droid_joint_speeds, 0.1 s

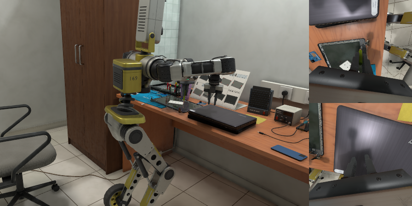R joints 102 37 -110 100 -84 72 23, 459 -143 856, 4 4 -100, 62 -79 0, 26. L joints 81 22 -81 108 -96 99 167, 375 38 877, -1 3 -100, -99 13 2, 10. Torso joints 337. Base. Camera -671 -1324 1320, 49 82 -29, 86 -50 4

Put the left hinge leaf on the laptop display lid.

[0.00, 0.00, 0.00, 0.00, 0.00, 0.00, 0.00, 0.76, -0.06, 0.01, -0.04, 0.03, -0.06, -0.04, 0.11, 1.00, 0.000, 0.000, 0.000, 0.00]
